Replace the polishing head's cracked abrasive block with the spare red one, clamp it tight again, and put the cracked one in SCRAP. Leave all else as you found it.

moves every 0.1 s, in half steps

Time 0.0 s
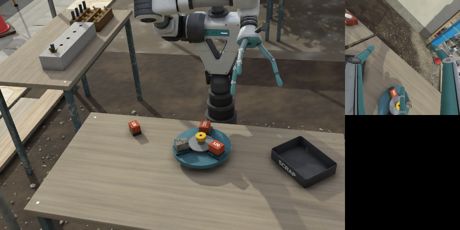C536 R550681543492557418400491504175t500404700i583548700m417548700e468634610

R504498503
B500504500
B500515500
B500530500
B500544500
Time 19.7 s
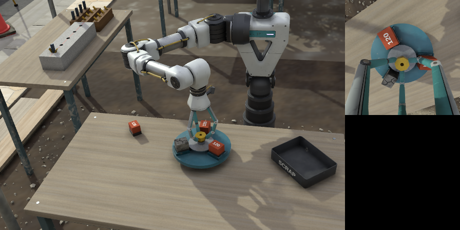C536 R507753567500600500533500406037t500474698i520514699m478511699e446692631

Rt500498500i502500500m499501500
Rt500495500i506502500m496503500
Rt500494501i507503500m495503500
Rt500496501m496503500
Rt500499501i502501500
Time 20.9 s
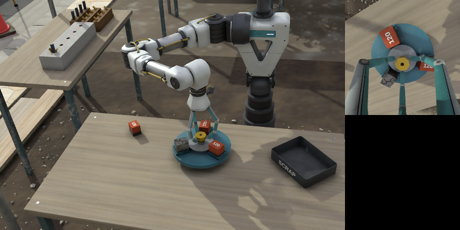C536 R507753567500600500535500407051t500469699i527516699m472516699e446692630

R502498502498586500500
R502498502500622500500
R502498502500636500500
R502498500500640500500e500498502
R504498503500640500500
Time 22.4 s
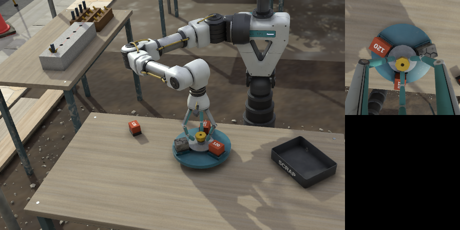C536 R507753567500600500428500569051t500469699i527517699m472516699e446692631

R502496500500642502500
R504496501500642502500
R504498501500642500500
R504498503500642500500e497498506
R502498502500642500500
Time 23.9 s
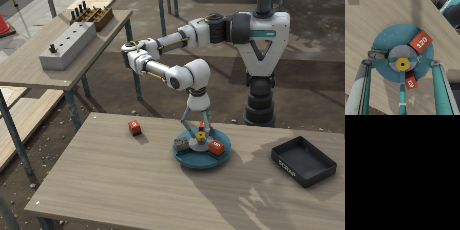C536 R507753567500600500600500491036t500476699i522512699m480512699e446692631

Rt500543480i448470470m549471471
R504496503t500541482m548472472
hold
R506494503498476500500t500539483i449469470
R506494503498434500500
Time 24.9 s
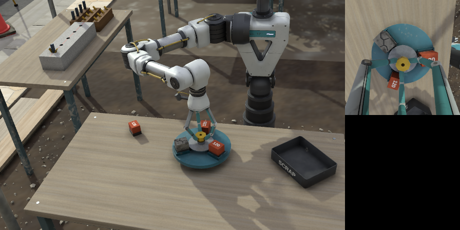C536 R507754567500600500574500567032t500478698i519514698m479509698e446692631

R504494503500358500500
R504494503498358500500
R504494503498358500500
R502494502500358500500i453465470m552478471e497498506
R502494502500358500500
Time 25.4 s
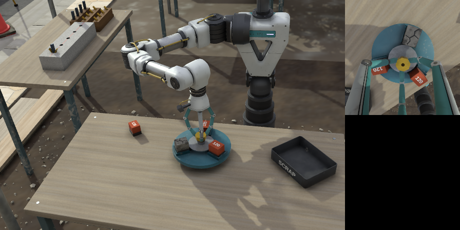C536 R507754567500600500486500599032t500478698i519513698m480510698e446692631

R502494502500358500500
R500494502498358500500
R500494502498358500500
R500494500498358500500m552478472
R500494500500358500500e497496504
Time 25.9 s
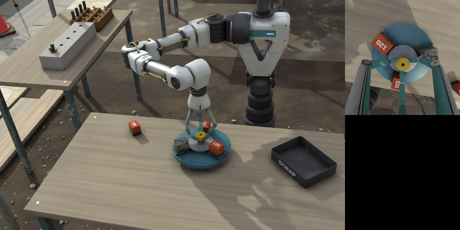C536 R507753567500600500410500543032t500478698i520513698m480510698e446693631

R500494500500358500500
R500494498500358500500t500538484i452465470m553479472
R500494498500360500500
R500494498500360500500
R500494498500358500500
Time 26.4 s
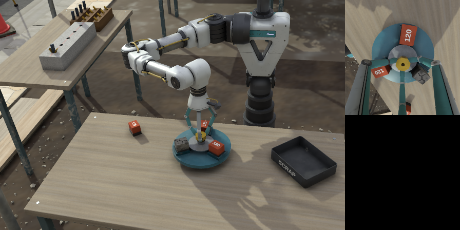C536 R507753567500600500414500449032t500478698i520512698m481511698e446692631

R502494498500358500500e495498507
R502494498500358498500
R502494498500358498500
R505494497500358500500
R504494499500376500500t500520493i474481488m528489489
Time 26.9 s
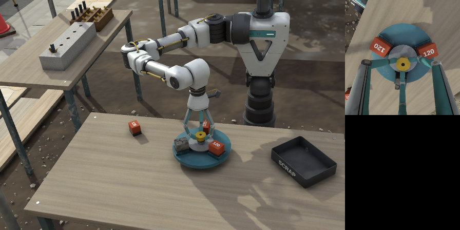C536 R506753567500600500494500400032t500478698i521512698m481511698e446692631

R504494499500410500500t500501500i499500500m500500501
R506496499500446500500t500499500i500501500m499501500
R506496501500472500500t500499500i501501500m499501500
Rt500499499i502500500m500502499
Rt500499499i502501500m500502499
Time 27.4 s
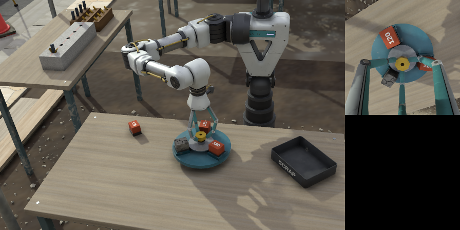C536 R507753567500600500535500406039t500474698i522513699m478512699e446693631

Rt500496500i504502500m496504500
Rt500494502i504502501m495504501
R502498500500508500500i503502501
R502498500500544500500t500498501e497494506
R502498500500588500500i501501500
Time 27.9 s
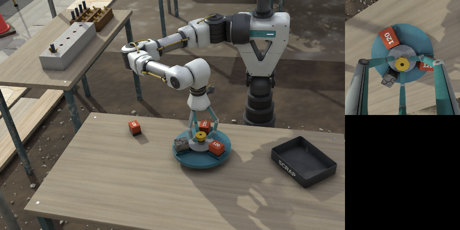C536 R507753567500600500531500405050t500468699i527516700m473516699e446693630

R502496502500620500500
R502496502500636500500
R502496502500640500500
R502498500500642500500
R502498500500644502500e497498504
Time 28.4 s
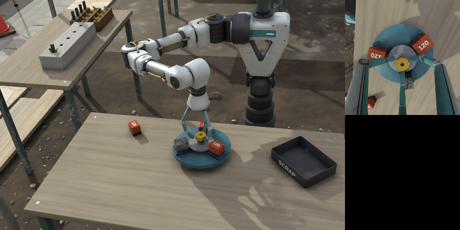C536 R507753567500600500445500416051t500468699i528516700m473516699e446692631

R502498500500644502500
R504498503500644500500
R504498503500642500500
R502498502500642500500
R502496502500644500500e497498506
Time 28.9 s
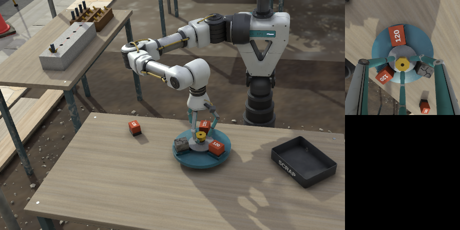C536 R507753567500600500400500500051t500468699i528516700m473516699e446692631

R502496500500644502500
R502496500500644502500
R504498501500642502500
R504498501498642500500
R504498503498644500500e497498506
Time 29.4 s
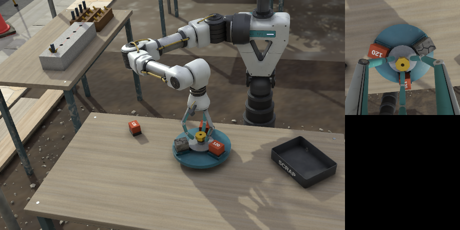C536 R507753567500600500445500583051t500468699i528516700m473516699e446692630

R502498502500644500500
R502498502500644500500
R502496500500644500500
R502496502500642500500
R502496502500642500500e499498504
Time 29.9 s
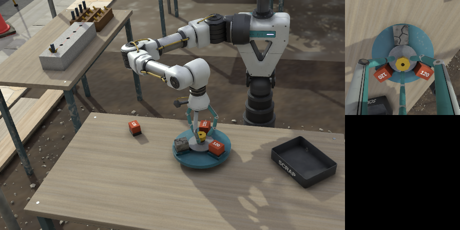C536 R507753567500600500540500592051t500468699i528516700m473516699e446692631

R502498502500642500500
R502498500500644500500
R502498500500644500500
R502498500500638500500t500502500i498498500m502499500
R504498501500610500500t500508500i493496500m507496500
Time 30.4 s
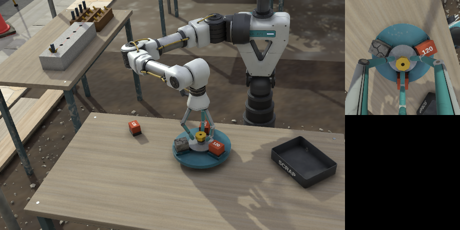C536 R507753567500600500598500518050t500469699i527516700m473516699e446692631

R504498503500574500500t500512500i490494500m510494500
R504498503500540500500t500505499i493496498m506496499
Rt500516494i476487491m521488492e497494504
Rt500529488i461479481m535479482
Rm535479483
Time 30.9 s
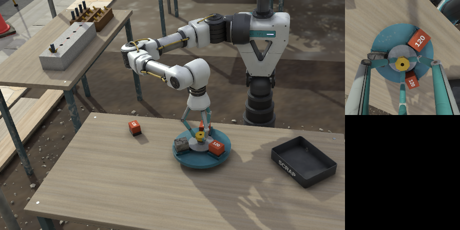C536 R507753567500600500599500484034t500477698i521512699m481512698e446692631

Ri463480483
Rt500527490m533478484
R502494500500476500500
R502494500500434502500i464479483
R502494500500394502500
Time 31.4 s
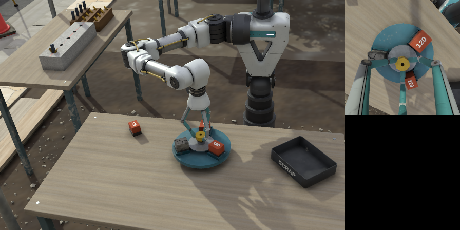C536 R507753567500600500600500496033t500477698i520513698m481512698e446692631

R504494501500370502500
R502494500500362500500t500531488i459475479m538475480
R502494500500358500500t500535485i455472475m543472476e499498504
R502494500500356500500t500528490i463477482m535476483
R502494500500356500500t500530488i460475479m538474480
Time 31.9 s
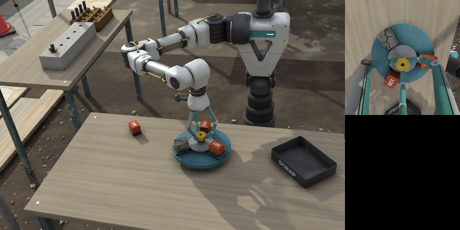C536 R507753567500600500563500577033t500478697i520513698m481512698e446692631

R502494500500356500500t500534486i455472475m543471476
R502494500500356500500t500533487i456472477m542472477
R502494500498356500500t500534487i455471476m543471476
R502494500498358500500t500538483i451469471m547468471e497496504
R502494500498358500500
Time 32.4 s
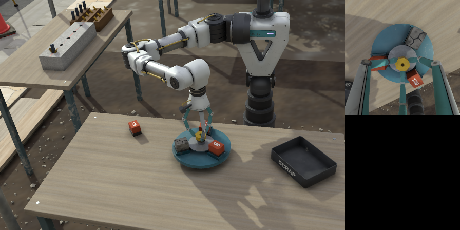C536 R507753567500600500470500595033t500478697i519513698m481512698e446692631

R504494501498356500500m548469471
R504494501498356500500t500538484i453468472
R504494501498356500500
R504494501500356500500e500498502
R504494501500356500500
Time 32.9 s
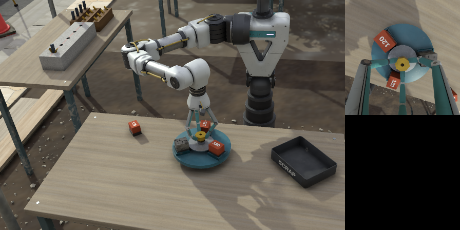C536 R507753567500600500404500527033t500478697i519513698m481512698e446692631

R504494501500356500500
R502494500500356500500
R502494500500356500500
R504494501500356500500
R504494503500356500500e497498506
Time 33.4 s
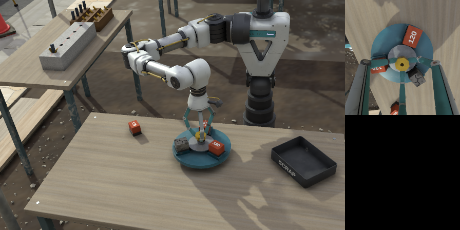C536 R507753567500600500424500434033t500477697i519512698m480511698e447692630

R504494503500356500500
R502494502500358500500i454468472
R502494502500358500500
R502494500502376500500t500521493i475483489m526484489
R502494500502408500500t500501500i499500500m500500501
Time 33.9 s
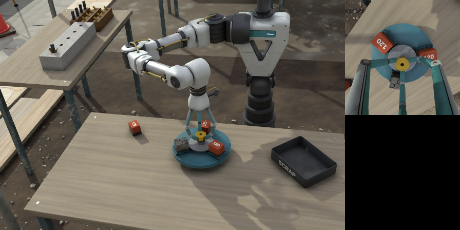C536 R507753567500600499511499401033t500477697i520512698m481511698e446692631

R502494500502444500500t500499500i500501500m499500500
R502496502500472500500t500499500i501501500m498501500
Rt500499499
Rt500499500i501500500m498501500
Rt500498500i502501500m498501500
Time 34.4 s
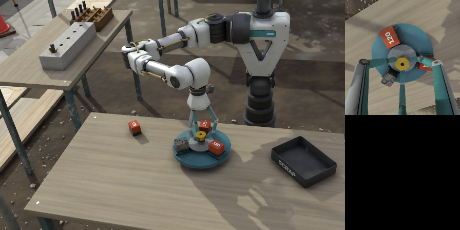C536 R507753567500600500535500407041t500473698i523514699m477513698e446693631

Rt500498500
R504498503500508500500t500499500m499501500
R504498503500544500500t500499501i503501500m497502501e497494504
R504496501500588500500t500498501
R502496500500622500500t500498501i503501500m497502500
R502496500500638500500t500498501m498501500
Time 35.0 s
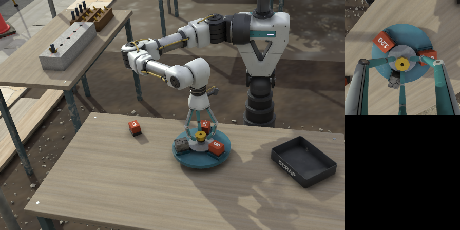C536 R507753567500600500499500400048t500470699i526516699m474515699e446692631

R502498502500642500500
R502498502500644500500
R502498502500644500500e499498504
R502496500500644500500
R502496500500644500500
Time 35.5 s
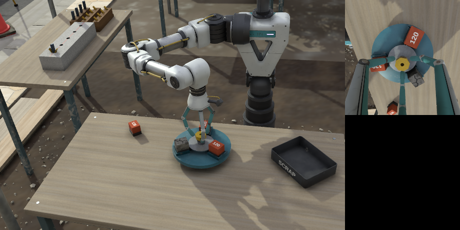C536 R507753567500600500416500445050t500469699i527516699m473515699e446692631

R504498501500646502500
R504498503500646502500t500499500
R504498503500646502500e497498504
R504498503500644500500
R502498502498644500500
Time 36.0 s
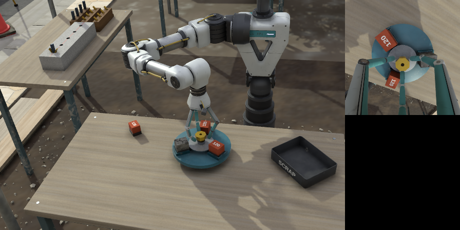C536 R507753567500600500409500541050t500468699i527516699m473515699e446692630

R502498500498644500500
R502496500500644500500
R502496500500646500500e500496502
R502498500500646500500
R502498502500646502500
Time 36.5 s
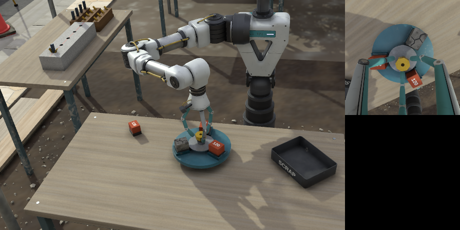C536 R507753567500600500486500599051t500468699i527516699m473515699e446692631

R504498503500644500500
R504496503500644500500
R504496501500644500500e497498504
R502496500500646500500
R502498500500646500500
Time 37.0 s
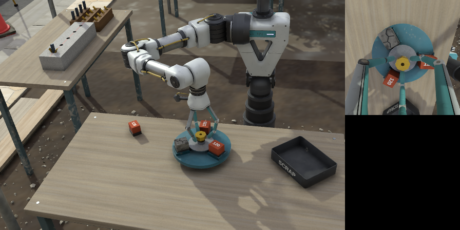C536 R507753567500600500576500566051t500468699i527516699m473515699e446691631

R502498500500646500500
R502498502500640500500t500503500i499499500m502499500
R502498502500610500500t500508500i494496500m507496500
R504498503500574500500t500512500i491494500m510495500
R502498502500540500500t500501500i499499500m501500500
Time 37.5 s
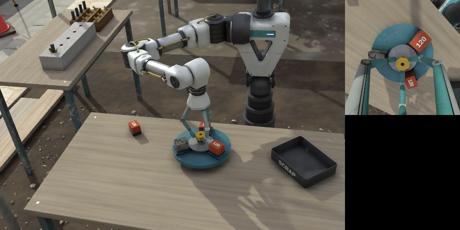C536 R507753567500600500599500486038t500475700i523513699m479512699e446692631

Rt500510497i487493496m513493496
Rt500527490i467482486m532481486
Rt500538484i455475477m545474476
R504496501t500532487i461478481m538477481
Rt500535486i456475477m543476477
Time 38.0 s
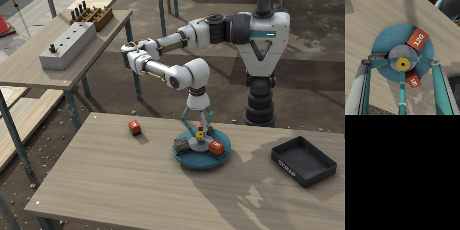C536 R506753567500600500598500478033t500478698i521512698m481511698e446692631

R506494503500476500500t500540483i449470471m549472471e500494502
R506494503500432502500
R506494503500390502500m550473471
R504494501500366500500i451469471
R504494501500356500500m552476471
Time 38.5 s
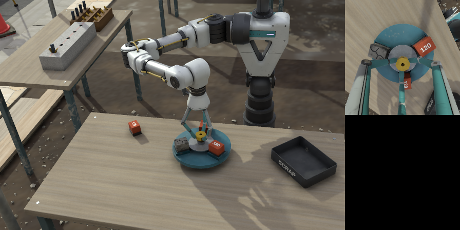C536 R507753567500600500597500524032t500478698i519513698m480509698e446692631

R504494501500352500500e500498502
R504494503500352502500i452467471m553477471
R504494503500352502500
R504494503500352500500
R502494502500352500500
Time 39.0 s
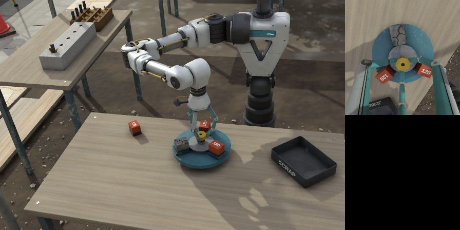C536 R507753567500600500530500595032t500478698i520513698m480510698e447692630

R502492502500352500500
R502492502498352500500e497496506
R502492502498352500500t500539483m553477470e497494506
R500492502498352500500
R500492500500352500500i452466470m554478470
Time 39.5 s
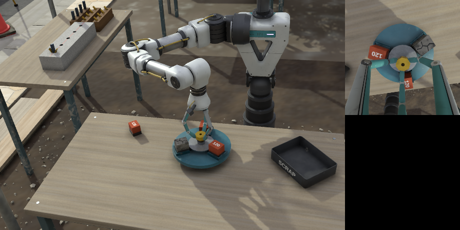C536 R507753567500600500435500576032t500478697i520513698m480510698e446692630

R500492500500354500500
R500492500500354500500
R500492500498354500500
R500492498498352500500e497496506
R500492498498352500500
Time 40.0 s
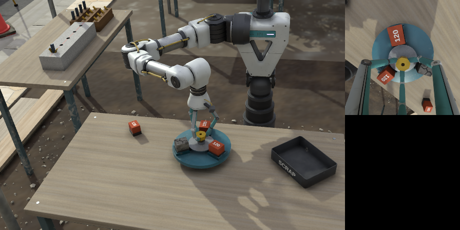C536 R507753567500600500401500484032t500478697i520512698m481510698e446692631

R500492498500352500500m554479470
R500490498500352500500
R502490498500352500500
R503490496500352498500
R505490497500352498500e500496502
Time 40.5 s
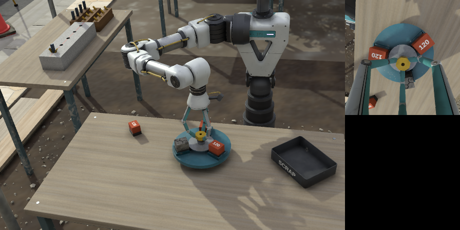C536 R506753567500600500462500408032t500478698i521512698m481511698e446692631

R505490497500352500500
R504490499500376500500
R506496499500420500500t500538484i448469469m550476472
Rt500537485i445472469m546474474
Ri443474468m543472475
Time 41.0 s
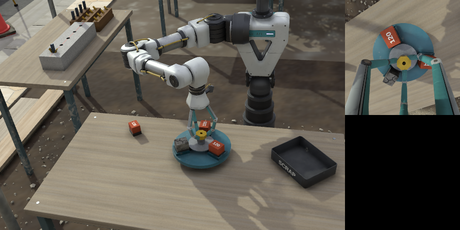C536 R506752567500600500534500406033t500479697i526508699m488515697e446692631

hold
Ri443475468m543472475
R508496501
R508484501i442475468
R506472501i442474466m544472474
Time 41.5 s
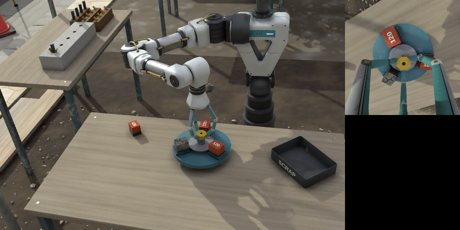C536 R506751567500600500536500407032t500479697i524511699m485513697e447691630

R497466506498510500500
R480472513498522500500i443473467m546472473
R452480526498544498500
R428486538496564497500
R409492548495582495500
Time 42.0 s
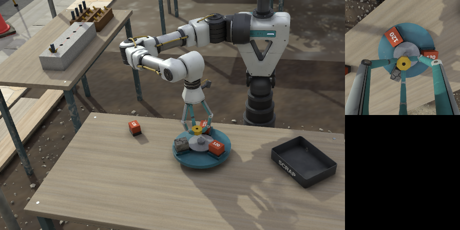C536 R501747570501600499518499402032t500479697i524512699m484513697e444690637

R398496554495592495500i443474467m546472473
R393496558495596495500
R391498559497598494500
R391510559497598494500t501536486i442473466
R393530556497596494500
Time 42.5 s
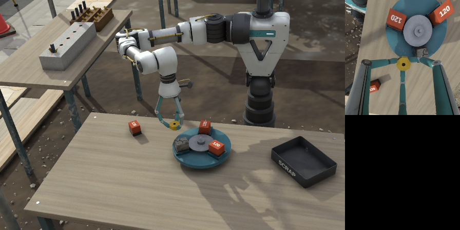C536 R479747580503600495454496411032t500479697i520514698m481511698e437690662

R407564548497584494500t501536486i446470467m551474471
R426596538497568495500
R452614528499544496500t501535486i453464468m557481470
R475612517498524498500t500533487i458457469m559488471
R491590509500510500500i465449470m561499473
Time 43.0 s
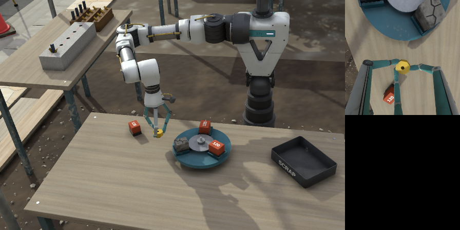C536 R464765587504600492420498440035t500486695i490528689m477484693e436693678

R499566504t500521492i483456482m547509484
R502538502t500483508i522507515m485513510
Rt500464514i541522521m461526519
R502504500498500500500t500458514i546523520m459528518
Ri536510512m474521509
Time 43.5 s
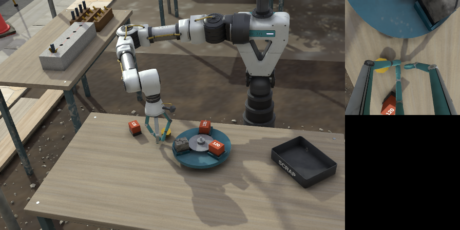C536 R464774587503600492419498441026t500481697i507517695m479499697e436694678

Ri519500504m493515503
Rt500497501i509497501m501511501
Ri504498500
hold
Rm500501500
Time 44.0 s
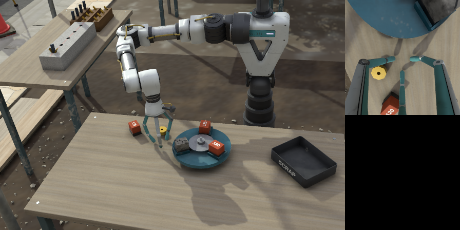C536 R464774587504600491419498441049t500469699i526516699m473515700e436694679

hold
R502488500i501500500
R502470500
R504444501
R506416501500502500500
R512392498498508502500t500502500i498499500m503499500
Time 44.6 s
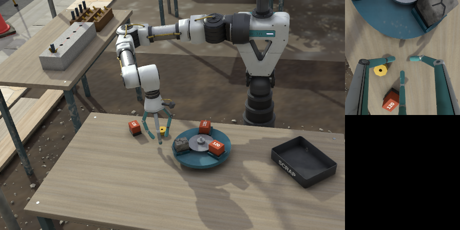C536 R464767587504600491419498441050t500469699i527516699m473515700e436693679

R525372491495518503500t500508498i491495498m510495497e498480488
R543370484491534505500t500502500i498499500m503499500e497476479
R566390475485552506500t500498501i501500501m498501501
R585422467481570505500
R601454460479584503500t500498500
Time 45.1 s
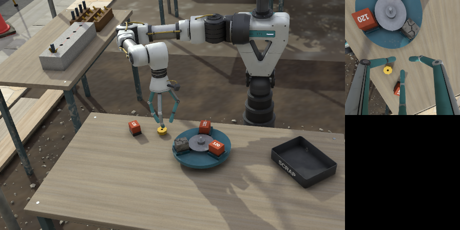C536 R472745583497599484407492464045t500470700i525514700m475514700e436689673

R610476453484592498500
R614490447493596489500
R613498445504596482500
R609504444515594478500
R598508447521588477500
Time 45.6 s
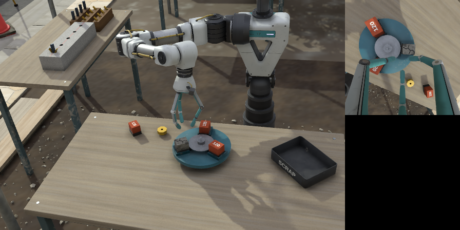C536 R494742573493599485404497527046t500470699i525514700m474515700e440688647

R585510455525576481500
R565518467520560485500
R543528480513538492500
R524542489507520495500
R510558497e500520502
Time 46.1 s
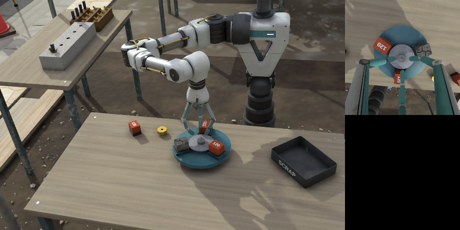C536 R506747567499600500421500562046t500470699i525514700m474515700e447691630

R504566501
R502562502
R502548502t500504501i495497500m505497500
Rt500510501i490495500m510494500
Rt500512500i489494500m511493500
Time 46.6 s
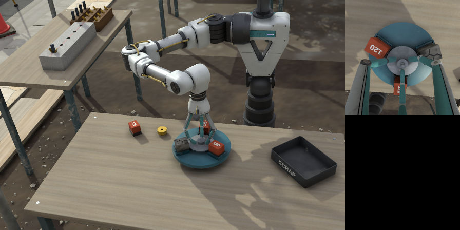C536 R507759567500600500422500562037t500474700i521512700m479512700e446695631

Rt500504499i498499499m502499499
Rt500505498i493496497m508496497
Rt500512495i483490493m518490492
Rt500520493i474485489m527484489
Rt500520493i474485489m526484489
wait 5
R504496501
hold
hold
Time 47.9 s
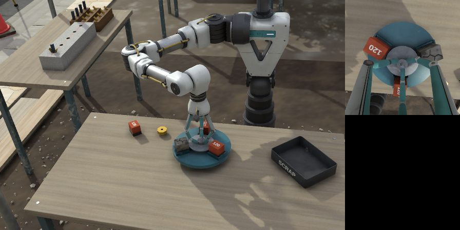C536 R507759567500600500422500562024t500481698i515510699m484510699e446695631

R504480501
R504466503
R504454501
R504448503
R504444501i476484489m525483489
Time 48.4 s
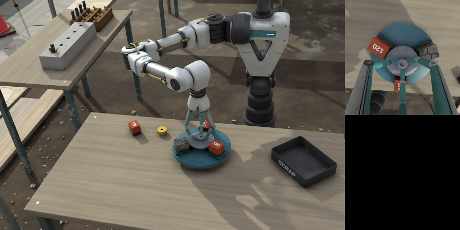C536 R507754567500600500422500562024t500481698i515510699m484510699e446693631

R504444501
R504444501
R500450500500504500500
R482460498500514500500
R459472492500528500500
